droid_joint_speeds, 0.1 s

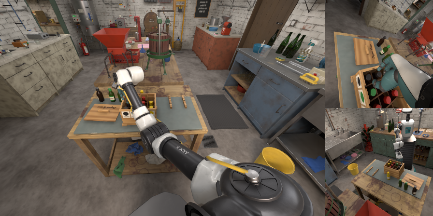R joints 56 0 68 11 -86 -11, 680 -197 204, -1 5 -100, 97 25 0, 18, tips 15 24 124, 15 70 126, 6 43 74, -10 41 65, -21 39 59. Torso joints 355. Base. Head -35 40. Camera 78 -51 664, 60 -43 -67, -57 -82 2

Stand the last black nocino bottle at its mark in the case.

[0.01, -0.01, -0.04, -0.02, 0.02, 0.00, 0.81, 0.000, 0.000, 0.000, 0.000, 0.000, 0.000, 0.000, 0.000, 0.000, 0.000, 0.000, 0.000, 0.000, 0.000, 0.000, 0.000, 0.015, 0.015, -0.02, 0.00, 0.00]
